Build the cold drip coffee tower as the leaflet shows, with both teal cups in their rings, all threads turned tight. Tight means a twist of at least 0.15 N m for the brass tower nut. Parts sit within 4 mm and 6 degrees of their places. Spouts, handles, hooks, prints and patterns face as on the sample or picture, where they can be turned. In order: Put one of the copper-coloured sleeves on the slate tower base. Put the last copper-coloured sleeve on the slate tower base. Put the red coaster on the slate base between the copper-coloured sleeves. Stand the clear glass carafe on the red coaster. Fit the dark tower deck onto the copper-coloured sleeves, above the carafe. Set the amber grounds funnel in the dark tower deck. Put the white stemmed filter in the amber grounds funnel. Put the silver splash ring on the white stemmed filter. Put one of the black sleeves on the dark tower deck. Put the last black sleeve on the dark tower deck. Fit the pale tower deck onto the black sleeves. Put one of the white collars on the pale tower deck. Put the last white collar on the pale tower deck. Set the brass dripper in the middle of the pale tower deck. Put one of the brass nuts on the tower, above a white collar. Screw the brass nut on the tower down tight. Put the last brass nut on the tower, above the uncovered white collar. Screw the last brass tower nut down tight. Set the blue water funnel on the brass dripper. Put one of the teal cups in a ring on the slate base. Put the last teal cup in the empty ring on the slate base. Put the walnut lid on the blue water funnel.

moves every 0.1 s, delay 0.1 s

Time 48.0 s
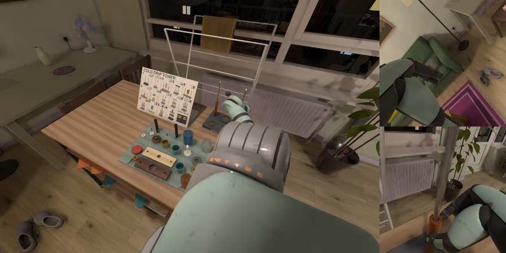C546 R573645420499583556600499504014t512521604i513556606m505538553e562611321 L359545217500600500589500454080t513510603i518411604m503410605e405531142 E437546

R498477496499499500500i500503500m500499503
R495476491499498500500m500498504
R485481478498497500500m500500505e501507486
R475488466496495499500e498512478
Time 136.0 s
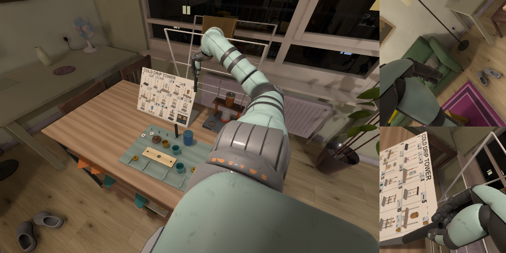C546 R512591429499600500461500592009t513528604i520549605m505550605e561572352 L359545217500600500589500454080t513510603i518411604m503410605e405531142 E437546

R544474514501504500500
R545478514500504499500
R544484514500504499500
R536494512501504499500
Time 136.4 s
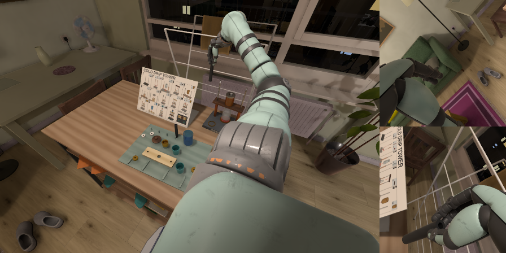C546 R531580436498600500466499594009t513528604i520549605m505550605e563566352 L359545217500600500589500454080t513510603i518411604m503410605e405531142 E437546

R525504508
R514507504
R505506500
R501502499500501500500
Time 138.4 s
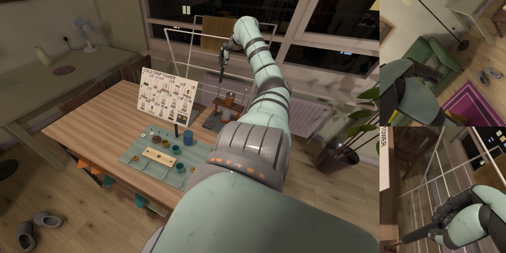C546 R543586440499600501470499595009t513528604i520549605m505550605e564568351 L359545217500600500589500454080t513510603i518411604m503410605e405531142 E437546

hold
hold
R500497498
R500497497
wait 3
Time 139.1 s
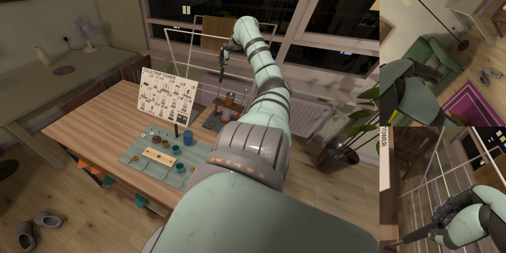C546 R542586440499600501470499595009t513528604i520549605m505550605e564568351 L359545217500600500589500454080t513510603i518411604m503410605e405531142 E437546

R500504499
R500512499500500499500
R500517498
R500521498
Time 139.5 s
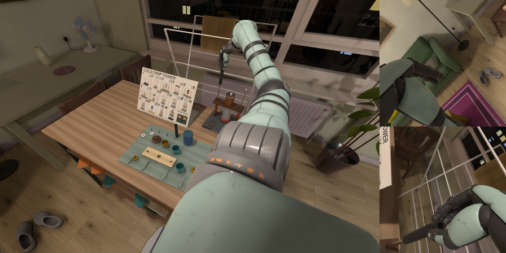C546 R542590440500600501470499595009t513528604i520549605m505550605e564570351 L359545217500600500589500454080t513510603i518411604m503410605e405531142 E437546

R500528499
R500534499
R500536499501500500500
R500533498
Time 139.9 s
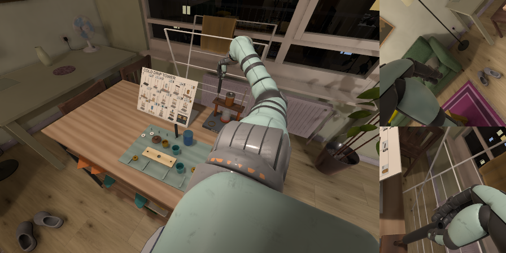C546 R542604440500600501470499595009t513528604i520549605m505550605e564577349 L359545217500600500589500454080t513510603i518411604m503410605e405531142 E437546

R500524498
R500516498t499510497
R500509498
R500504499
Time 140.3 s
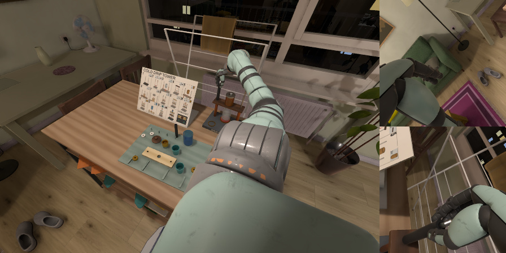C546 R542614440500600501470499595009t513528604i520549605m505550605e563583347 L359545217500600500589500454080t513510603i518411604m503410605e405531142 E437546

hold
hold
hold
Rt500505498i500497499m500498499
R501497498t501500500i500499500m500499500
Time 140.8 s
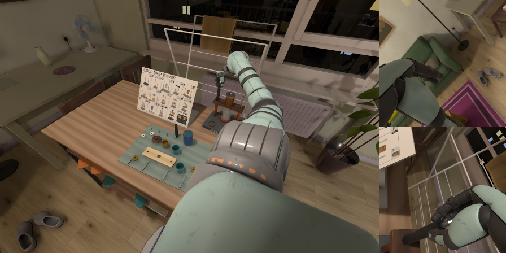C546 R542616440500600501470499595009t512528604i520549605m505550605e562583347 L359545217500600500589500454080t513510603i518411604m503410605e405531142 E437546

R501496498t500499500i500501500m500501500
R500496499t500499500i500502500m500502500
R500496499t500498500i500503500m500502500
R500495498t500497500i500503500m500503500
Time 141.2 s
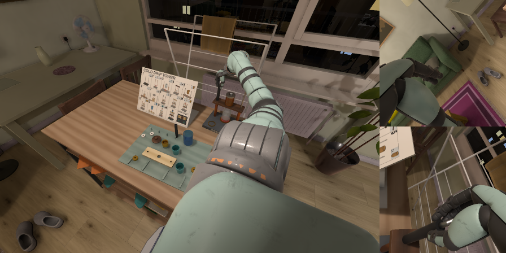C546 R542615440500600501470499595013t512526604i520550605m505552605e563583347 L359545217500600500589500454080t513510603i518411604m503410605e405531142 E437546

R500489498t500493500i500509500m500508500
R499483497
R491483492500498500500
R481487486500495500500t501498500
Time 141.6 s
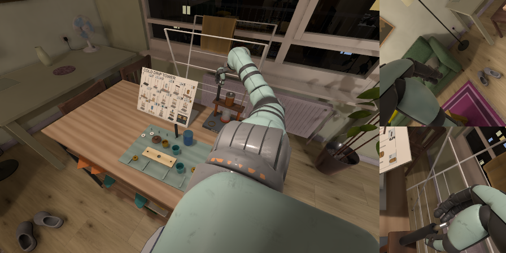C546 R541611439500600501470499595027t512520604i520559605m505559605e563582347 L359545217500600500589500454080t513510603i518411604m503410605e405531142 E437546

R470496478500492500500
R463506472499490500500
R459511471499489500500
R459515471500490500500
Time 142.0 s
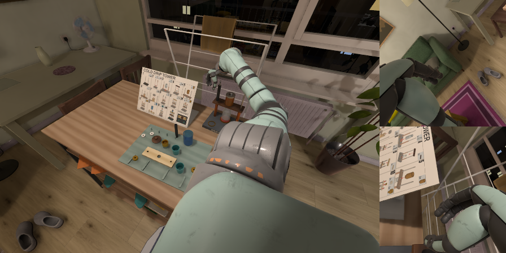C546 R528611430500600501458499591029t513519604i520560605m505560605e566584344 L359545217500600500589500454080t513510603i518411604m503410605e405531142 E437546

R460517471500490500500e496519492
R460518471499489501500
R461520472499489501500
R461521473499490501500
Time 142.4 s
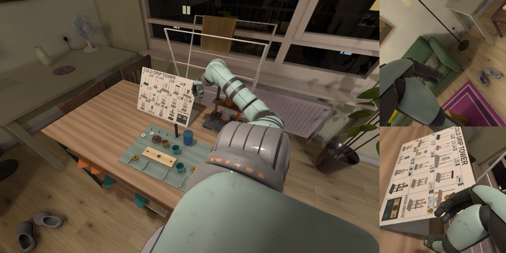C546 R510619418501600501444500583029t513519604i520560605m505560605e564591341 L359545217500600500589500454080t513510603i518411604m503410605e405531142 E437546

R462522473499490501500
R463524473500490500500
R464525474500491500500
R468526476499492501500e484519492
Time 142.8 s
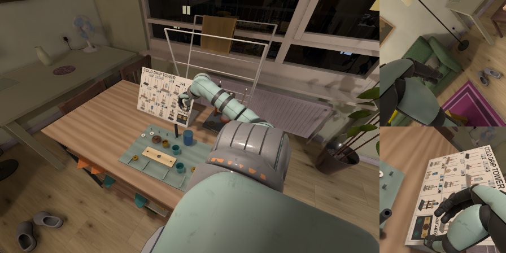C546 R493630406501600501433500574029t513519604i520560605m505560605e560598339 L359545217500600500589500454080t513510603i518411604m503410605e405531142 E437546

R476523482500494501500
R484519488500496500500
R492513493500497500500
R498507497
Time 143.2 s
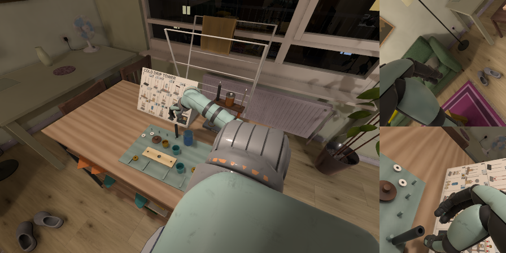C546 R483641400501600500427500568029t513519604i520560605m505560605e555605336 L359545217500600500589500454080t513510603i518411604m503410605e405531142 E437546

hold
R501499499
hold
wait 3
R501499500
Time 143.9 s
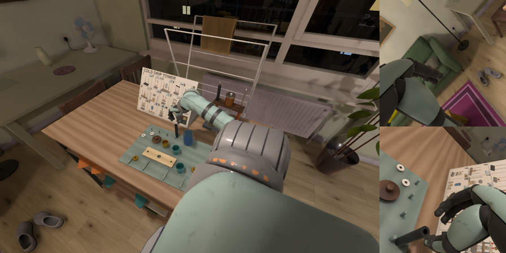C546 R483642399500600501426500568029t513519604i520560605m505560605e554606335 L359545217500600500589500454080t513510603i518411604m503410605e405531142 E437546

hold
hold
hold
R501505499499500501500
R501512499
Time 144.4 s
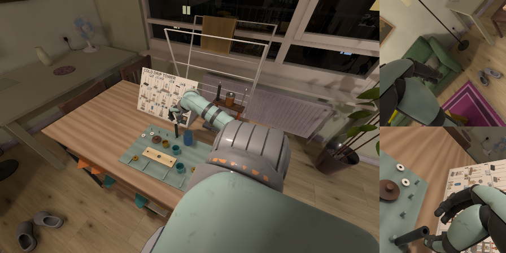C546 R483642400500600500426500568029t513519604i520560605m505560605e554606335 L359545217500600500589500454080t513510603i518411604m503410605e405531142 E437546

R501515500
R501516500
R501511499
R501505499
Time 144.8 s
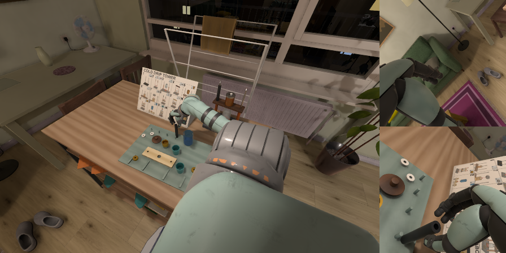C546 R483650400500600499426500568029t513519604i520560605m505560605e553608333 L359545217500600500589500454080t513510603i518411604m503410605e405531142 E437546

R501501499
hold
Rt500503500i500497500m500497500
Rt500505500i500495500m500495500
Rt500505500m500495500
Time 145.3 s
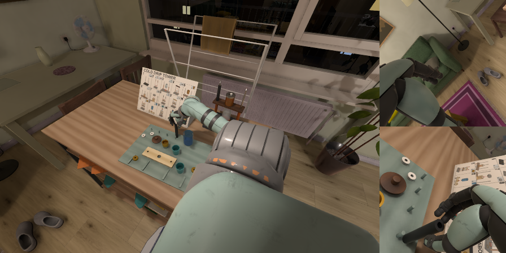C546 R483651400500600500426500568028t513519604i520559605m505560605e552609333 L359545217500600500589500454080t513510603i518411604m503410605e405531142 E437546

Rt500505500i500495500m500494500
Rt500504500i500495500m500494500
Rt500504500i500495500m500494500
Rt500504500i500495500m500494500
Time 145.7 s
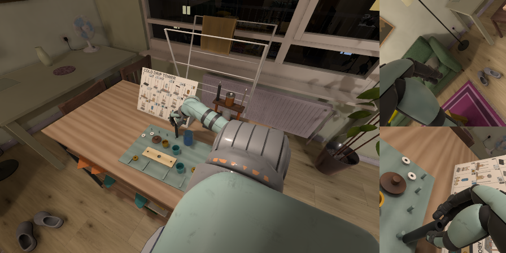C546 R483651400500600500426500568015t513525604i520553605m505552606e552609333 L359545217500600500589500454080t513510603i518411604m503410605e405531142 E437546

Rt499500500i500495500m500494500
Rt500502499i499499499m500498499
Rt500507498i499498499m500498498
Rt501513496i499498498m500497497
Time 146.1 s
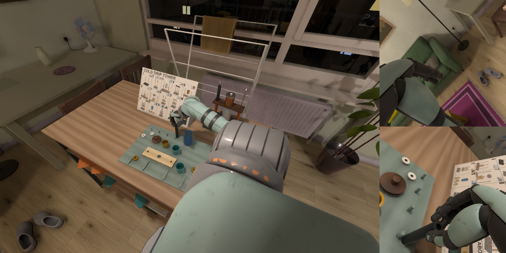C546 R483651400500600500426500568011t513525605i520549606m505548606e552609333 L359545217500600500589500454080t513510603i518411604m503410605e405531142 E437546

Ri499496499
Ri499495499m500495498
hold
Ri499494498
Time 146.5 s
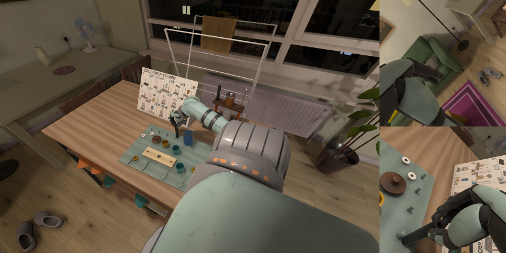C546 R483651400500600500426500568009t513528604i520550605m505549605e552609333 L359545217500600500589500454080t513510603i518411604m503410605e405531142 E437546

hold
hold
R500490499
R502480500500501500500t500508498i499496499
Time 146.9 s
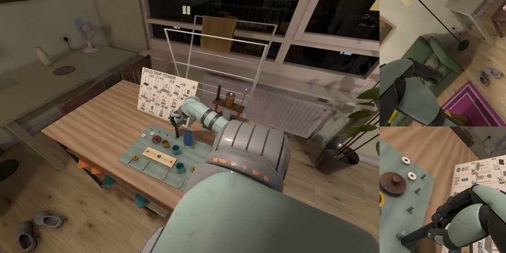C546 R483651400500600500426500568009t513528604i520550605m505549605e552609333 L359545217500600500589500454080t513510603i518411604m503410605e405531142 E437546

R507469501500502500500t500506499m500496498
R514461502500502500500e513487506
R524460505500504500500t500508498
R532460507501505501500t500509497
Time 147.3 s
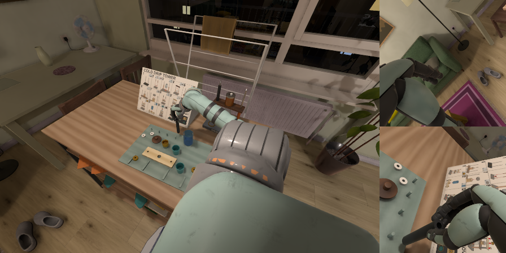C546 R486639400500600500428500569010t513527605i520550605m505549605e556605335 L359545217500600500589500454080t513510603i518411604m503410605e405531142 E437546

R537461508501506501500t500510497m500495498
R538463508500506500500t500511497i499495498
R539464509500506500500t500510497
R539465509501507500500
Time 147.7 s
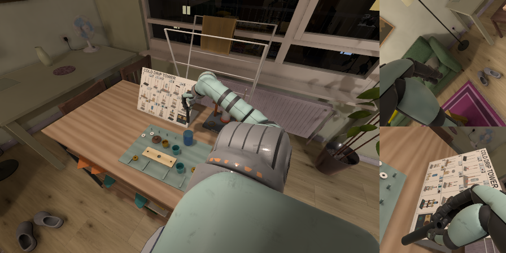C546 R501622404499600501434499575009t513528604i520550606m505549605e567596336 L359545217500600500589500454080t513510603i518411604m503410605e405531142 E437546

R539466509501507500500e517484496
R540466509500507500500e515485496
R541467510500507500500
R541468510501507500500
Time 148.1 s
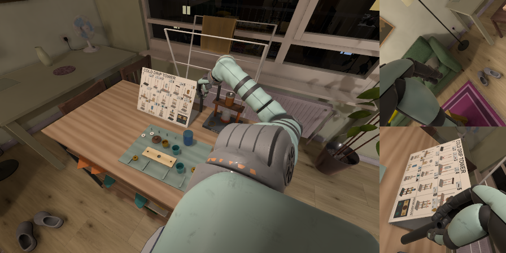C546 R518608408498600502442498582009t513528604i520550605m506549605e575588334 L359545217500600500589500454080t513510603i518411604m503410605e405531142 E437546

R541468510501507500500
R542469509501507500500
R543470509501507500500
R543470510501508500500
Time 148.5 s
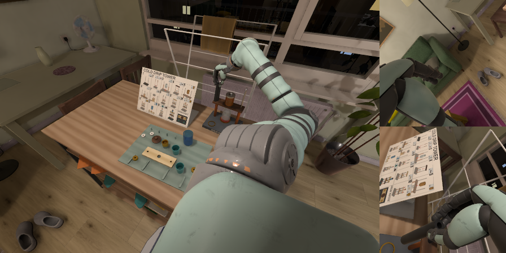C546 R537594413497600503451496587009t513528604i520550605m506549605e580580332 L359545217500600500589500454080t513510603i518411604m503410605e405531142 E437546

R543472511501508500500
R544474511500508500500
R545478510500508500500
R544484510501508500500e500492503
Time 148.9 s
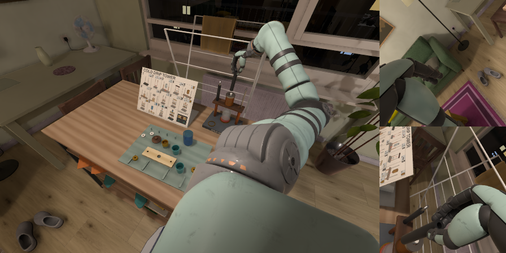C546 R556582418496600503462495592009t513528604i520550605m506549605e583573333 L359545217500600500589500454080t513510603i518411604m503410605e405531142 E437546

R535495508501506500500
R525505506501504500500
R513507503
R504506500500501499500
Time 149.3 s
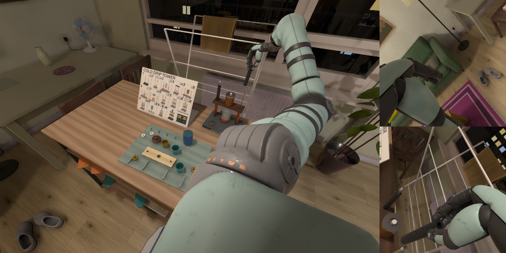C546 R571580421495600505470494595009t513528604i520550605m506549605e583571334 L359545217500600500589500454080t513510603i518411604m503410605e405531142 E437546

R500502499500501499500
hold
hold
hold
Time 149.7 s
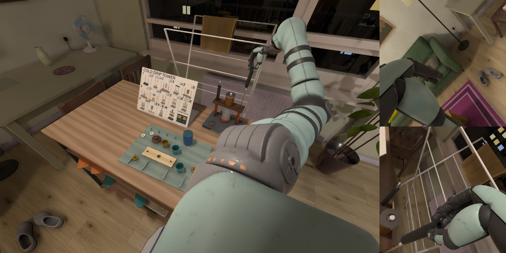C546 R573582422496600505471494596009t513528604i520550605m506549605e583572333 L359545217500600500589500454080t513510603i518411604m503410605e405531142 E437546

hold
hold
R499499499
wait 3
R499497499499500499500
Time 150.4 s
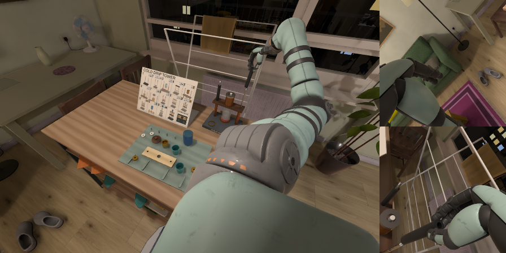C546 R572582422496600505471494596009t513528604i520550605m506549605e583572333 L359545217500600500589500454080t513510603i518411604m503410605e405531142 E437546

R499497499499500497500
R499498499499500497500
hold
R500498498500500499500
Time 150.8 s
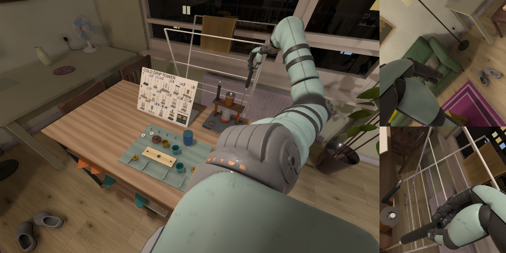C546 R572582422499600503471497596009t513528604i520550605m506549605e583571334 L359545217500600500589500454080t513510603i518411604m503410605e405531142 E437546

hold
R500498499
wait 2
R499499499
R499501499
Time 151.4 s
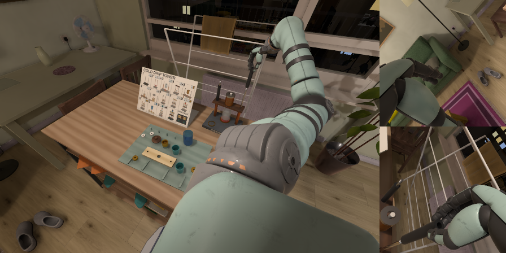C546 R572582422500600503471497596009t513528604i520550605m506549605e583571333 L359545217500600500589500454080t513510603i518411604m503410605e405531142 E437546

R500502499
R500502499
R500503499
R500503499
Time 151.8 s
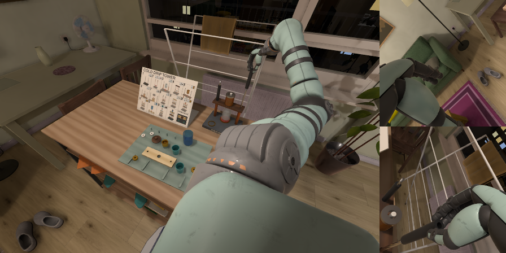C546 R572584422500600503471497596009t513528604i520550605m506549605e583571333 L359545217500600500589500454080t513510603i518411604m503410605e405531142 E437546

R500502499
R499501499
hold
hold
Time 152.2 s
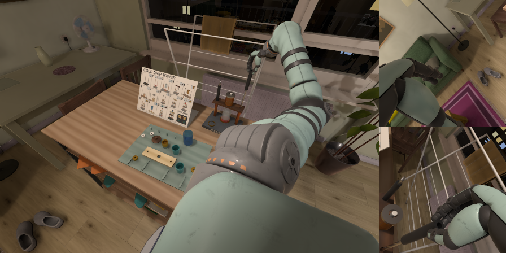C546 R572585422500600503471497596009t513528604i520550605m506549605e583572333 L359545217500600500589500454080t513510603i518411604m503410605e405531142 E437546

hold
R500505498
R501512498
R500517499500500501500
R500521499
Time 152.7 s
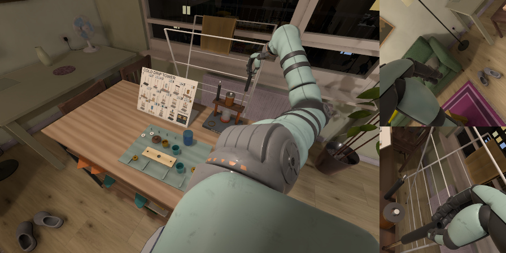C546 R573588421500600503471497596009t513528604i520550605m506549605e583574332 L359545217500600500589500454080t513510603i518411604m503410605e405531142 E437546

R500529499
R500535499
R499536499
R500533499
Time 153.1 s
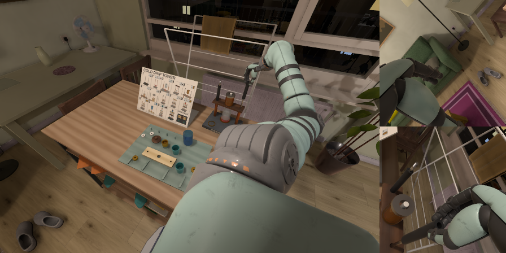C546 R573601421499600503471497596009t513528604i520550605m506549605e581582330 L359545217500600500589500454080t513510603i518411604m503410605e405531142 E437546

R500525499
R500516499
R499508499
R500504498
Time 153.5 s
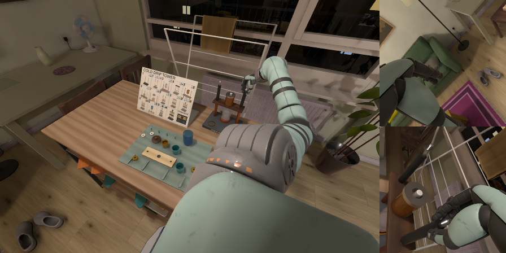C546 R573614422499600503471497596009t513528604i520550605m506549606e579588328 L359545217500600500589500454080t513510603i518411604m503410605e405531142 E437546

hold
R499499499
Rt499510497i500496499
hold
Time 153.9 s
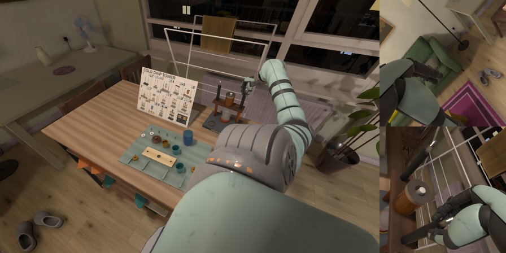C546 R573615421499600503471497596009t513528604i520550605m506549606e579589328 L359545217500600500589500454080t513510603i518411604m503410605e405531142 E437546

Rt499507498i500497499m499496498
R500497499t500502499i499499499m500498499e497503501
Rt501499500i499501500m500501500e498502501
R500497499t501499500i499501500
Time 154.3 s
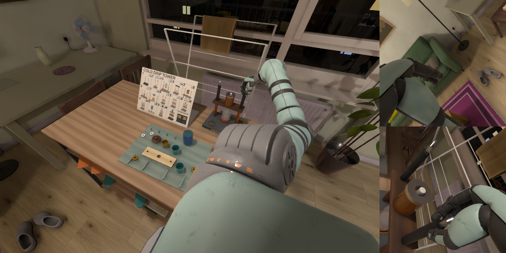C546 R573615422499600503471497596010t512527604i521550605m505549606e578589328 L359545217500600500589500454080t513510603i518411604m503410605e405531142 E437546

R500496499t500498500i500502500m500502500
Rt500498500i500502500m500503500
R500495499t500495500i500506500m500508500
R499490499t500493500i500508500m500509500
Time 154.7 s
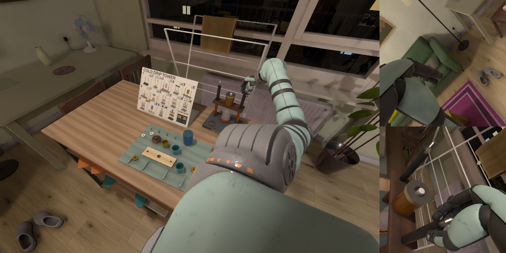C546 R573614422499600503471497596015t513525604i520552605m505552606e578589328 L359545217500600500589500454080t513510603i518411604m503410605e405531142 E437546

R498485498
R491485494500502500500
R481490489500504500500
R469499483499506500500t500494500i500506500m500506499
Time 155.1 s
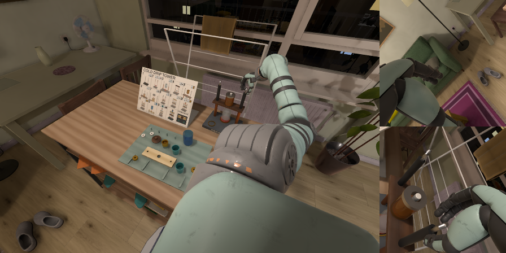C546 R571610421499600503472497596029t513519604i520560605m505560606e580587328 L359545217500600500589500454080t513510603i518411604m503410605e405531142 E437546

R460506478499507500500t500489500i500511500m500511499
R456511476500508501500t500484500i500515500m500515500e497518486
R455514476500508501500t500485500i500514500m500514500e494519489
R456515476499508501500e493516492
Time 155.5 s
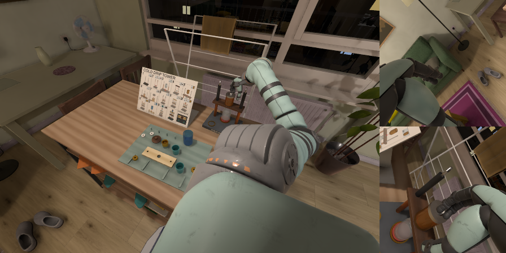C546 R555612412500600503483497598050t513509605i520571606m505571605e580593322 L359545217500600500589500454080t513510603i518411604m503410605e405531143 E437546

R457516476499508501500e490516495
R457516477499508501500
R457517477499508500500
R457518477499508500500
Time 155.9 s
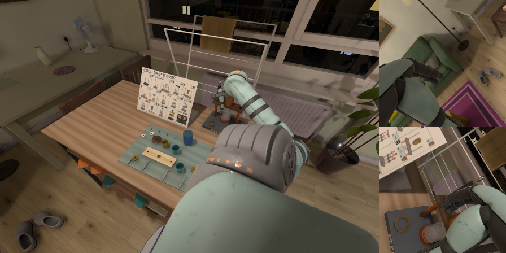C546 R536620402500600502495498600068t513499604i520579605m505579605e576600320 L359545217500600500589500454080t513510603i518411604m503410605e405531142 E437546

R458518477499508501500
R458518478499508501500
R458519478499508501500
R459520478499508500500
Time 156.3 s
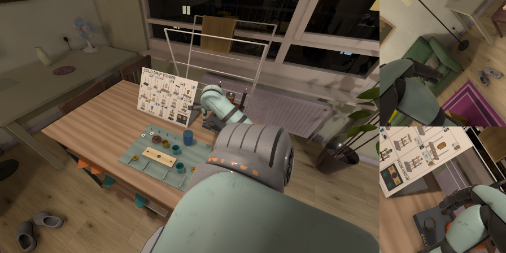C546 R517629393500600502508498600069t513499604i520579605m505580605e567609320 L359545217500600500589500454080t513510603i518411604m503410605e405531143 E437546

R459520477499508500500
R459520477500508500500
R459521478500508500500
R459521478499508501500
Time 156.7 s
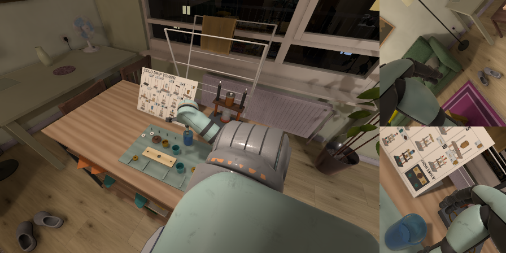C546 R498638383500600501520499598069t513499604i520579605m505580605e551619318 L359545217500600500589500454080t513510603i518411604m503410605e405531142 E437546

R460522478499508501500
R461522479500508500500e464511489
R461523478500507500500e466508490
R463525479499507500500e467506489
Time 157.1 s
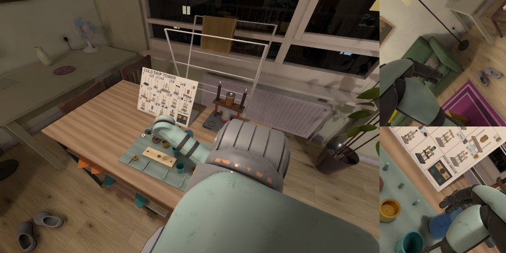C546 R480648374500600501533499595069t513499604i520579605m505580605e533626313 L359545217500600500589500454080t513510603i518411604m503410605e405531143 E437546

R466525481499507501500e469504490
R473522485500505501500e478502494
R482518489500503500500e487500500
R491512494e494499502
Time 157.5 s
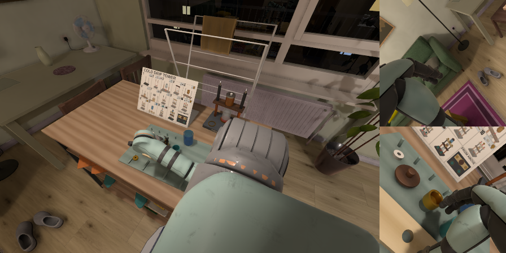C546 R465659366500600500542500591069t513499604i520579605m505580605e521628309 L359545217500600500589500454080t513510603i518411604m503410605e406531143 E437546

R497506498500501501500e498499502
R500502500
hold
hold
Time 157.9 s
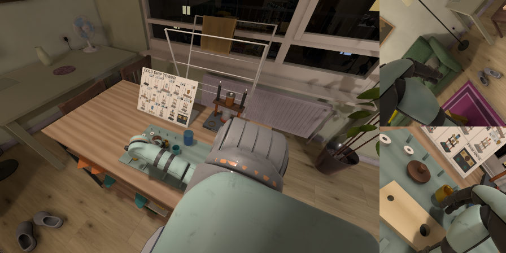C546 R462663364500600500544500590069t513499604i520579605m505580605e519628309 L359545217500600500589500454080t513510603i518411604m503410605e406531142 E437546

hold
hold
R502499501
R503499501
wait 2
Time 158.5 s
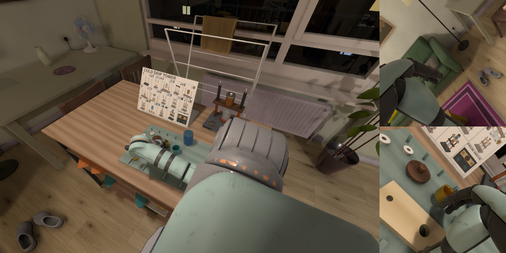C546 R463664364500600500543500590069t513499604i520579605m505580605e519628310 L359545217500600500589500454080t513510603i518411604m503410605e406531143 E437546

hold
R500505501
R500511501499500500500
R500514501
